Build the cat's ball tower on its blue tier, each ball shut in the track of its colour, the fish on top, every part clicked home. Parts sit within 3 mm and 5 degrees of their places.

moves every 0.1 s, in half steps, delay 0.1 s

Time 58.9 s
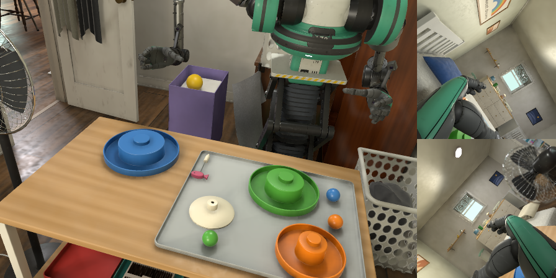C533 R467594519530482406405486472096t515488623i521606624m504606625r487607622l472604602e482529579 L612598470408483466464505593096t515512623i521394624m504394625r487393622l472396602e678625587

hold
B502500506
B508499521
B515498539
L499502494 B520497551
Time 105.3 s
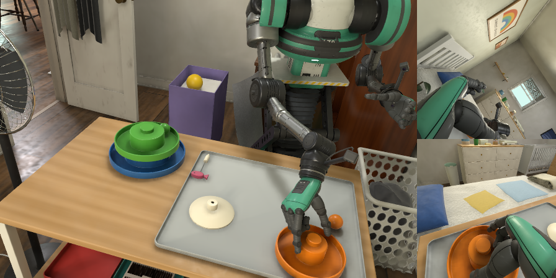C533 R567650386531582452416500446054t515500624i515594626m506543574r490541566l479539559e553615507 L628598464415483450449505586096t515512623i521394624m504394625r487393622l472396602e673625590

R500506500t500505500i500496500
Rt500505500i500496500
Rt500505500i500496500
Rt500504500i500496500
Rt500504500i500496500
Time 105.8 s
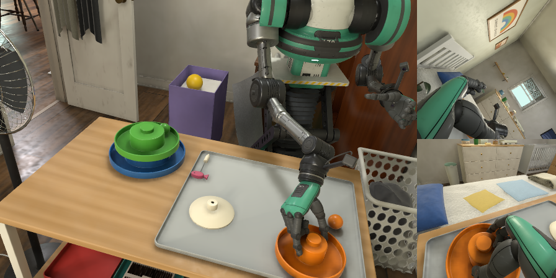C533 R567651386531582452416500446042t515508624i515587626m506543574r490541566l479539559e553615507 L628598464415483450449505586096t515512623i521394624m504394625r487393622l472396602e673625590

Rt500504500i500496500
Rt499500500i500499500
Rt501516499i501484499m500500499r500500499l500500499
Rt502533494i503467494m500500497r500500497l500500497
Rt503545488i504457488l501500497
Rm500500497r500500497
Rt504545487i505455487m500500497r500500497l501501498
R500488500m500500497l500500498
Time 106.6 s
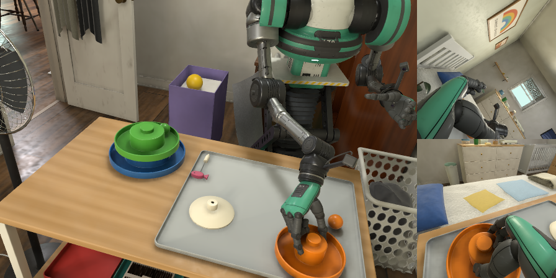C533 R567651386531582452416500446038t515511625i513584625m506543570r491541562l479539556e553615507 L628598464415483450449505586096t515512623i521394624m504394625r487393622l472396602e673625590

R500468500m500500497r499500497l500500498
R494442505m500500497l500500498
R482422515500504500500m500500497r500501497l500501498e486504504
R462424533500510500500
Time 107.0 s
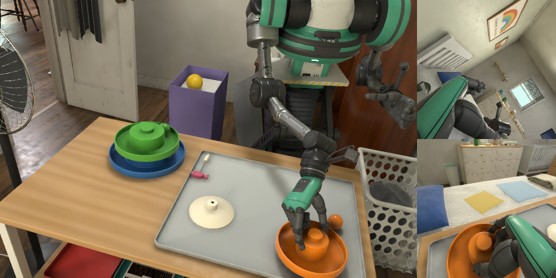C533 R566644387531582452416500446038t515511625i515585625m506543566r490540559l479540553e552616507 L628598464415483450449505586096t515512623i521394624m504394625r487393622l472396602e673625590

R440444552500516500500m500501498r500501498l500501498
R423468568500520500500
R417478573500522500500
R415482574502522499500t503544487m500501499r500501499l500501499
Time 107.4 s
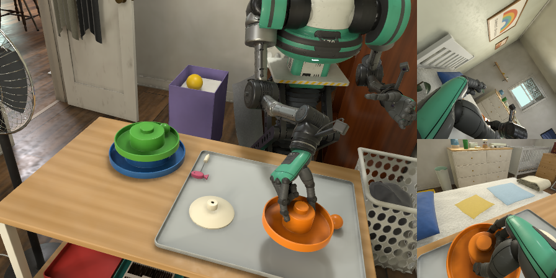C533 R554633398525582448410500456038t515511625i515585625m506544564r490541557l478541551e547622516 L628598464415483451449505586096t515512623i521394624m504394625r487393622l472396602e673625590

R412482573502522499500
R412482573501522502500
R415482574501522502500
R415482574500522500500
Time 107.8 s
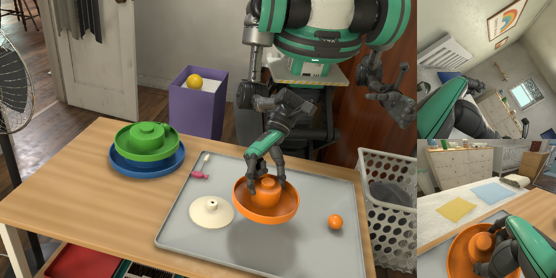C533 R537629412517582445405500470038t515511625i515585625m506545563r490542556l478542551e542627526 L628598464415483451449505586096t515512623i521394624m504394625r487393622l472396602e673625590

R415482574500524500500
R413482575502524499500
R413484575503524501500
R412486573501522502500e471508542
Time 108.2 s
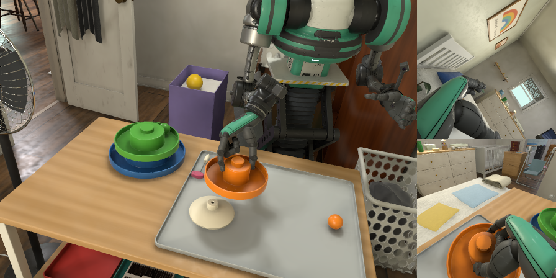C533 R519626427509582443401501485038t515511625i515585625m506545563r490542556l478542551e538630534 L628598464415483451449505586096t515512623i521394624m504394625r487393622l472396602e673625590

R415488574500522500500
R413490575500524500500
R415492574502524499500
R414494572503524501500
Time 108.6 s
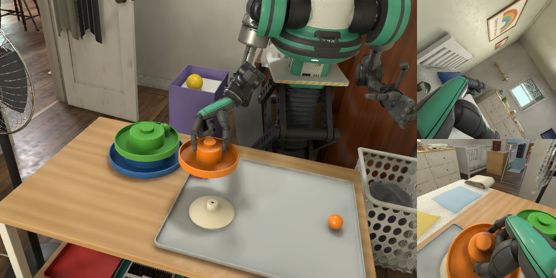C533 R502623442500581442400501501038t515511625i515585625m506545563r490542556l478542551e533631543 L628598464415483450449505586096t515512623i521394624m504394625r487393622l472396602e673625590

R414496572501522502500
R415498574501522502500
R415500574500522500500
R415502574500524500500
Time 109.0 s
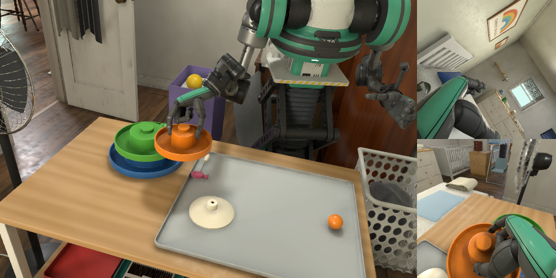C533 R485623457491582443401500516038t515511625i515585625m506545563r490542556l478542551e531631551 L628598464415483450449505586096t515512623i521394624m504394625r487393622l472396602e673625590

R416502571500524500500
R420504570503522501500
R426504565503520501500
R439502554501516502500
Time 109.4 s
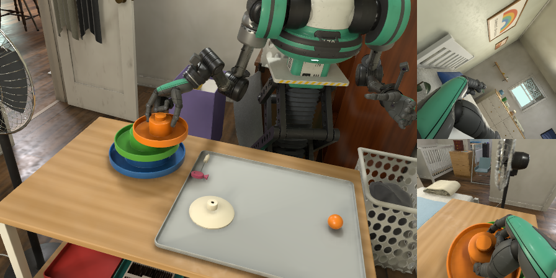C533 R468623471483582445405501531038t515511625i515585625m506545563r490542556l478542551e530631557 L628598464415483450449505586096t515512623i521394624m504394625r487393622l472396602e673625590

R455502541500512500500
R473502523500508500500
R489500509
R496498502
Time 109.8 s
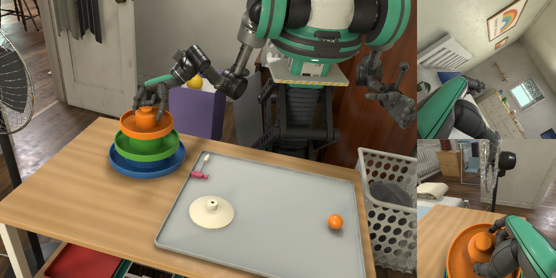C533 R459624479479582447407501538038t515511625i515585625m506545563r490542556l478542551e529631558 L628598464415483450449505586096t515512623i521394624m504394625r487393622l472396602e673625590

hold
R500498500
hold
R504498500500500504500
R506500499499500507500
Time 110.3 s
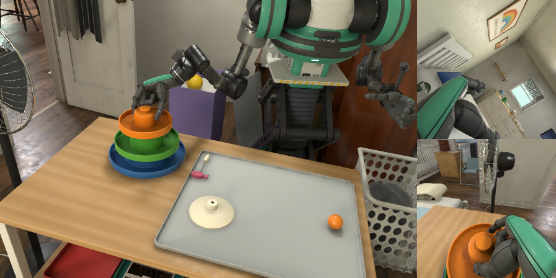C533 R459624479478582447408500538038t515511625i515585625m506545563r490542556l478542551e529631559 L628598464415483450449505586096t515512623i521394624m504394625r487393622l472396602e673625590

R508504498499500507500
R504506498498500505500
R502508499
R500510500
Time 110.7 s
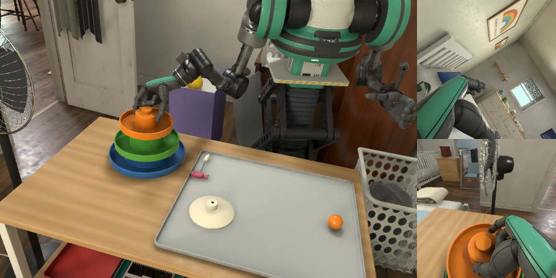C533 R460625478475580446408497538038t515511625i515585625m506545563r490542556l478542551e531631561 L628598464415483450449505586096t515512623i521394624m504394625r487393622l472396602e673625590

R500512500
R500512500e500500509
R501512502e500500509
R500510500e501500506
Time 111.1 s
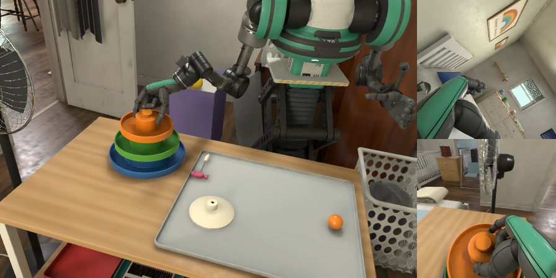C533 R460627478475580446408497538038t515511625i515585625m506545563r490542556l478542551e531631562 L628598464415483450449505586096t515512623i521394624m504394625r487393622l472396602e673625590

R500510500e504500505
R500510500e504500505
R500514500e504500505
R500518500
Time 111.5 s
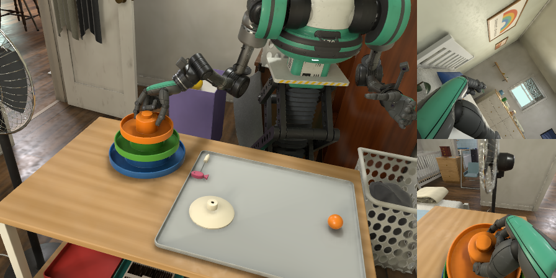C533 R460629479475580445408497538038t517512625i515585625m506545563r490542556l478542551e532631563 L628598464415482450449505586096t515512623i521394624m504394625r487393622l472396602e673625590

R499520498
R499524498
R498526496
R498530496
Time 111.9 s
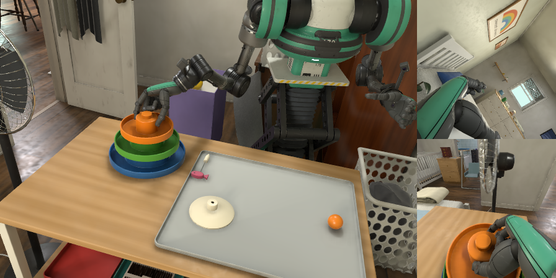C533 R460629479474579444407496538038t518513625i516586625m506545563r490542556l478542551e532631564 L629598464415482450449505586096t515512623i521394624m504394625r487393622l472396602e673625590

R497534497
R497502497502500499500
hold
R496502495502502499500
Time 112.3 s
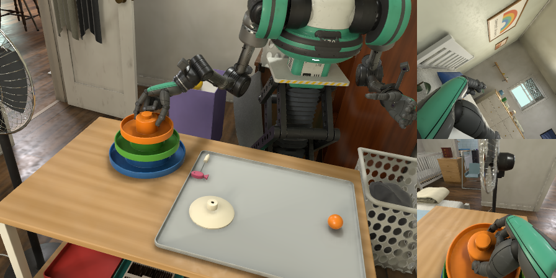C533 R460629479475579445407497537038t518513624i515586625m506545563r490542556l478542551e532631564 L628598464415483450449505586096t515512623i521394624m504394625r487393622l472396602e673625590

R499504498t502543487r499501500
hold
hold
R500500500500500500500
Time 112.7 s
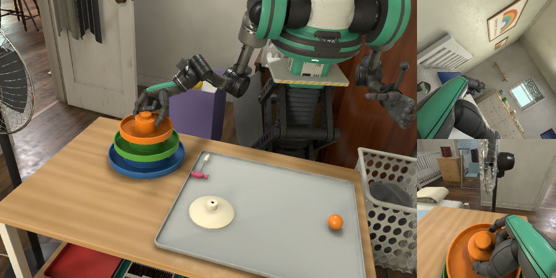C533 R460629479475579445407497538038t518513624i515586625m506545563r490543556l478542551e532631563 L628598464415482450449505586096t515512623i521394624m504394625r487393622l472396602e673625590

hold
hold
R500500500
R500498500500500500500
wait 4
R500500500t500523496i502475497
Rt501500500i500499500
Rt500499500i500501500
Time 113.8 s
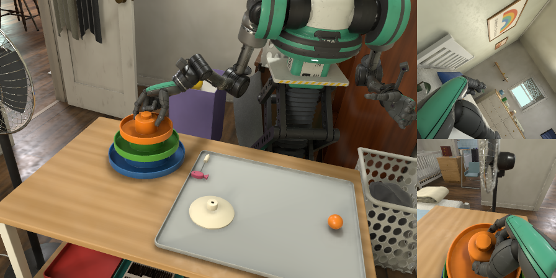C533 R460629479475580445407497538039t518512625i514587625m506545563r489543556l478542551e532631563 L628598464415483450449505586096t515512623i521394624m504394625r487393622l472396602e673625590

Rt500499500i500502500
Rt500499500i500502500
Rt500498500i500502500
Rt499491499i500506500m500499504r500498503l500498503
Rt498493500i500504501m500500506r501497504l500499503
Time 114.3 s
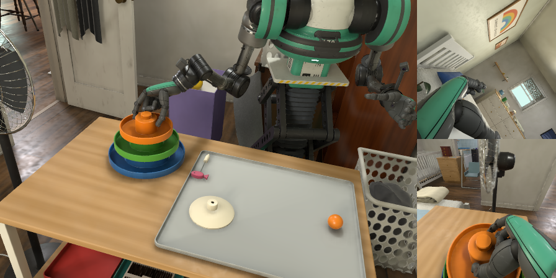C533 R460629479475580445407497538046t518507624i514592625m506545564r490542557l478541551e532631563 L628598464415483450449505586096t515512623i521394624m504394625r487393622l472396602e673625590

Rt498496500i501501500m500500506r500498506l501498506 L500500500
Rt498500500i500497500m500500506l501500504
Ri501496500m500499505l500500503
Rt499501500i500497500r500500502l500500502
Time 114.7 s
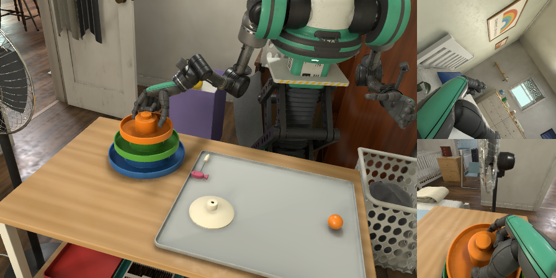C533 R460629479475580445407497538049t515503624i515591625m506544572r490540563l478540557e532631563 L628598464415483450449505586096t515512623i521394624m504394625r487393622l472396602e673625590

R501490502t500496500i500502500m500499502r500500502
R502472505502502499500r500500502
R508450507t500506500i500495500r500500502l501499502
R516430506502498499500t500506500i500495500
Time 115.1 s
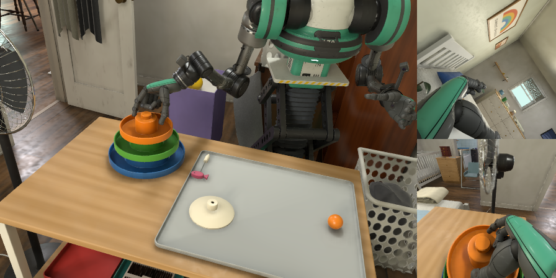C533 R461624479475580445408497538050t515502624i515591625m506543574r490540565l478540559e531631561 L628598464415483450449505586096t515512623i521394624m504394625r487393622l472396602e673625590

R537436494502490499500i500495500
R566458472500482500500t500505500i500495500
R587484456500478500500t501510500i501490500m500500499r500500499l500500499
R597496447500476500500t500501500i500499500m500501500r501500500l500501500
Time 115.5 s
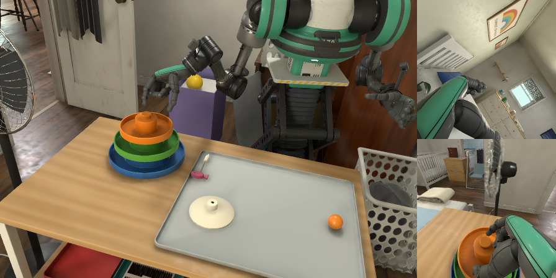C533 R473615475480580444404497529037t515511624i515582625m506543574r490540566l479539560e530631558 L628598464415483450449505586096t515512623i521394624m504394625r487393622l472396602e673625590

R599500446501474497500t500508500i500491500m500500499l500500499
R596502445501472497500t500498500i500502500m500500501r500500501l500500501
R596506445501472497500i500502500e506502489
R597512447499474498500t500496500
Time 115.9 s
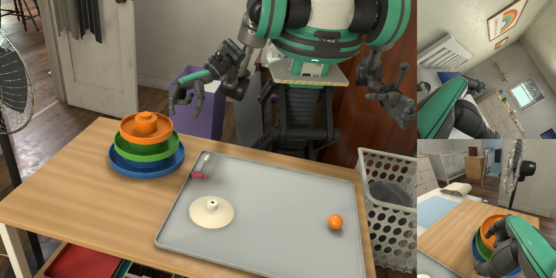C533 R493615464491581442401497511035t515512624i515581626m506543574r490540566l478539560e532632555 L628598464415483450449505586096t515512623i521394624m504394625r487393622l472396602e673625590

R597514447499474498500
R597518447499474498500
R595520448501474497500
R595522448501474497500
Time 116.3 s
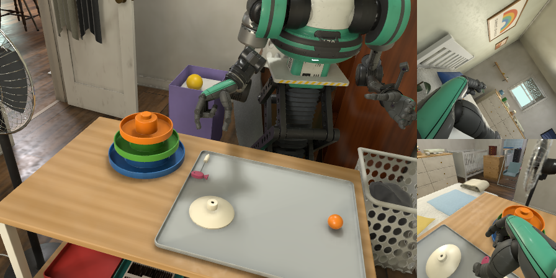C533 R512619453502581441400498494037t515511624i515583626m506544575r490540566l478539560e535632552 L628598464415483450449505586096t515512623i521394624m504394625r487393622l472396602e673625590

R595524448499472498500
R595524448499472498500
R595524448499474498500
R594524446499474498500
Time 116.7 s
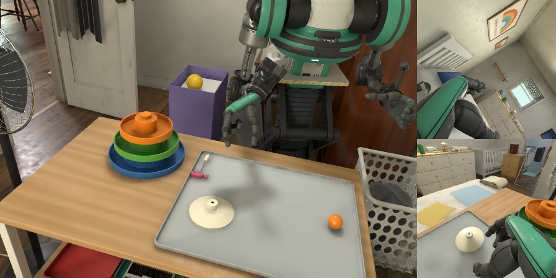C533 R532624442513581443403499476037t515511624i515583626m506544575r490540566l478539560e539632547 L628598464415483450449505586096t515512623i521394624m504394625r487393622l472396602e673625590

R594524446499474498500
R595524448501474497500
R595524448501474497500
R594524446499474498500
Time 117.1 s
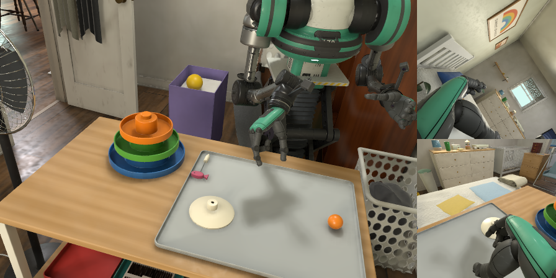C533 R552629431524581447409500459037t515511624i515583626m506544575r490540566l478539560e543632540 L628598464415483450449505586096t515512623i521394624m504394625r487393622l472396602e673625590

R594524446499474498500
R595524448499474498500
R595526448499474498500
R594528446500476500500
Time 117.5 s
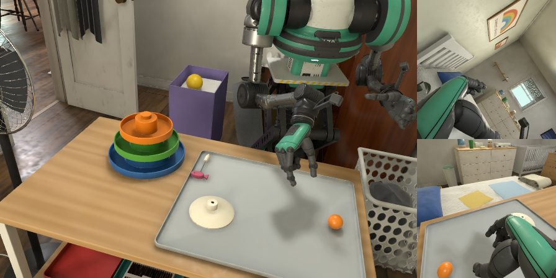C533 R571634421533581452418500443037t515511624i515583626m506544575r490540566l478539560e548630532 L628598464415483450449505586096t515512623i521394624m504394625r487393622l472396602e673625590

R585536450501478497500
R566550457499484498500
R543554469499490498500
R524548480
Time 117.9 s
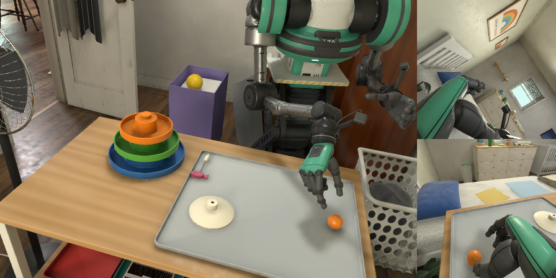C533 R586643412539581457425501434037t515511624i515583626m506544575r490540566l478539560e553627526 L628598464415483450449505586096t515512623i521394624m504394625r487393622l472396602e673625590

R510532489
hold
hold
R498500501
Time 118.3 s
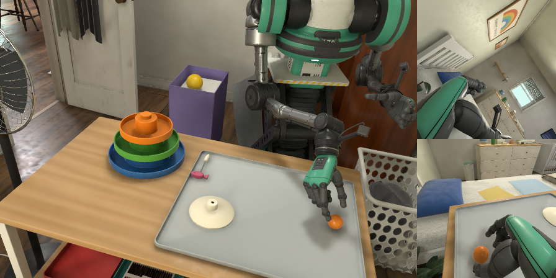C533 R587648411540581457425501434037t515511624i515583626m506544575r490540566l478539560e553627525 L628598464415483450449505586096t515512623i521394624m504394625r487393622l472396602e673625590

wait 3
R504508500e491500495
R508516498e485498491
R508524498e482498490
R505526496t500504500i500498500e489498494
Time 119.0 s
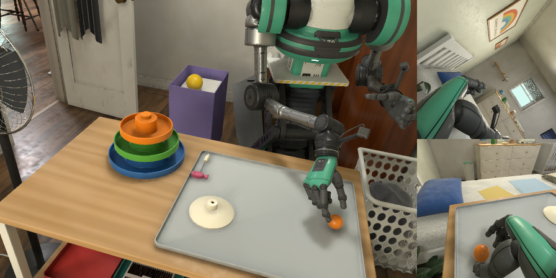C533 R588650410540581457425501434037t515511624i515583626m506544575r490540566l478539560e551627524 L628598464415483450449505586096t515512623i521394624m504394625r487393622l472396602e673625590

R504530498t500506500i500495500e495500498
R502524499
R500516500t500504500i500495500
Rt500503500i500495500
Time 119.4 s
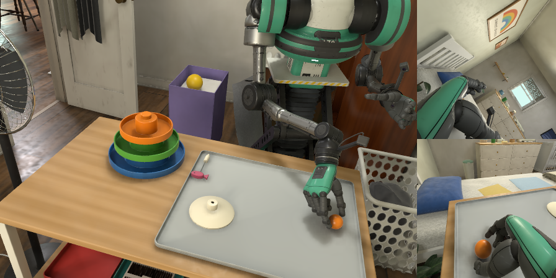C533 R589655410540581457425501434030t515516624i515578626m506544575r490540566l478539560e550627524 L628598464415483450449505586096t515512623i521394624m504394625r487393622l472396602e673625590

R500500500t500503500i500495500
Rt500504500i500494500
Rt500504500i500494500
Rt500504500i500494500
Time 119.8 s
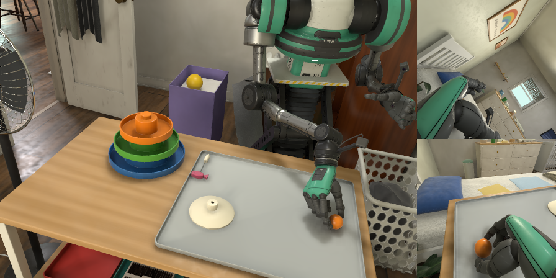C533 R589656410540581457425501434023t515520624i515572626m506543575r490540566l478539560e550627524 L628598464415483450449505586096t515512623i521394624m504394625r487393622l472396602e673625590

Rt500504500i500494500
Rt500503499i500496499m500500499r500500499l501500499
Rt500508499i501492498m500500497r500500498l501500498
Rt501512498i502489497r500500497l501500497
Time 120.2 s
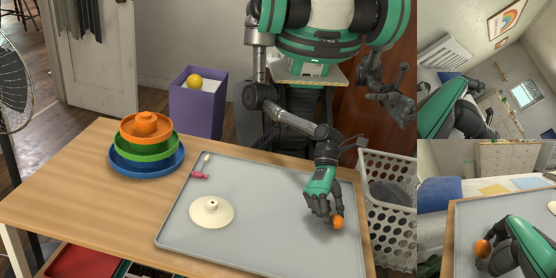C533 R589655410540581457425501434020t515521624i515569626m506544573r490540565l479539559e550627524 L628598464415483450449505586096t515512623i521394624m504394625r487393622l472396602e673625590

Ri501489497m500500497r500500497
Rt501514497i501488497m500500497r500500497l501500497
Rm500500497r500500497
R498488501t501511498i501491498m500500497r500500497l500500498
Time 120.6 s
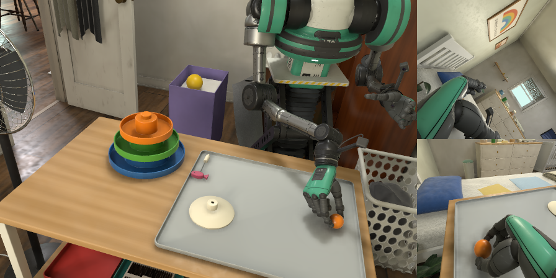C533 R589655410540581457425501434019t515522625i515568625m506544569r490540562l479539556e550627524 L628598464415483450449505586096t515512623i521394624m504394625r487393622l472396602e673625590

R496468502500502500500t501509498i501492498m500500497r500500497l500500498
R480458514500508500500t501508499i501493499m500500497l500500498
R453462532501516502500t500507499m500500497r500501498l500501498
R427476551503524501500i500494499m500501498
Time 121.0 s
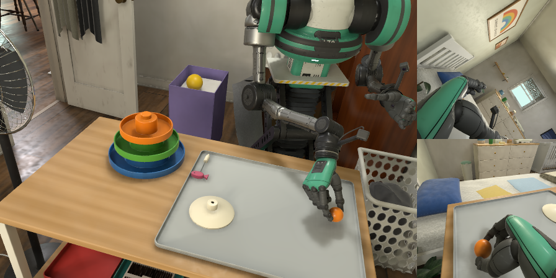C533 R584649413537581455422501438020t515522625i515569626m506544566r490540559l479540553e549628526 L628598464415483450449505586096t515512623i521394624m504394625r487393622l472396602e673625590

R414488561503528501500t500506499m500501500r499502500l500501500
R409498566502532499500m500500501
R406502565503532501500m500500502
R406500565504532500500r500500501l500500501
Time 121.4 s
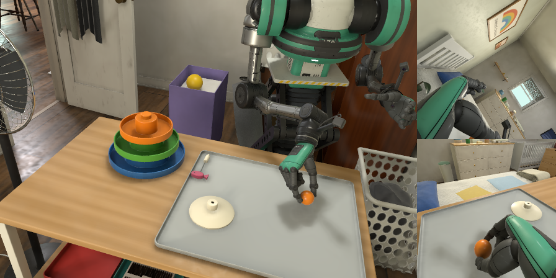C533 R566647425527582449411502455020t515521625i515569626m506544566r490542559l479541553e544631538 L628598464415483451449505586096t515512623i521394624m504394625r487393622l472396602e673625590

R406500565504532500500i501495499
R406500565503532501500m500500501
R406500565503534501500
R406500565503534501500m500500501
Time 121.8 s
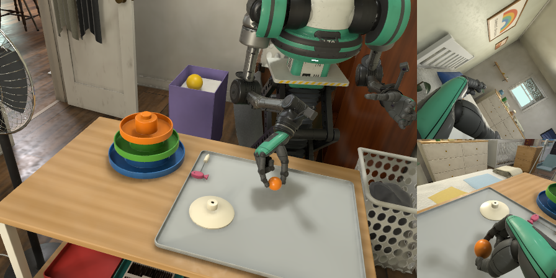C533 R547647438516583446403502475020t515521625i515569626m506544567r490541560l478541554e540633549 L628598464415483451449505586096t515512623i521394624m504394625r487393622l472396602e673625590

R406500565503532501500t500505499r500500501e460496542
R406498565503532503500l501500501e445492538
R406492563503532503500e455490536
R409480561503532501500e476494535
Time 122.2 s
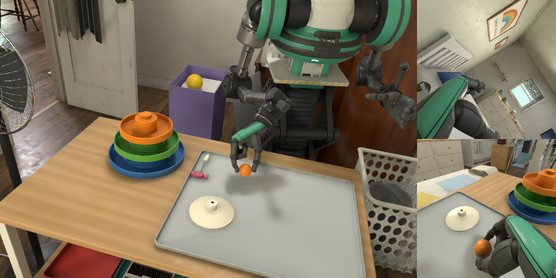C533 R528647451503584445400502497020t515521624i515569626m506544567r490541561l479540555e532632558 L628598464415483450449505586096t515512623i521394624m504394625r487393622l472396602e673625590

R413468560503530501500e499498531
R415458559504530500500e506500522
R416452556504530500500
R416448556503530501500
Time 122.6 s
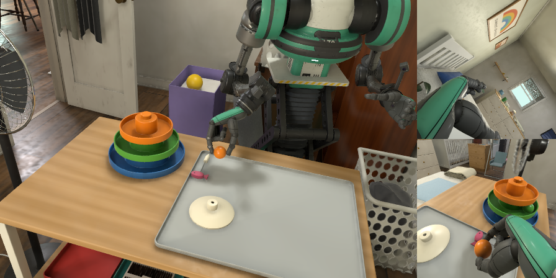C533 R509637465491585448402502520020t515521624i515569626m506544567r490541561l479540555e531631563 L628598464415483450449505586096t515512623i521394624m504394625r487393622l472396602e673625590

R418446555503528501500
R418448555503528501500
R416452556503530501500
R414458557503532501500
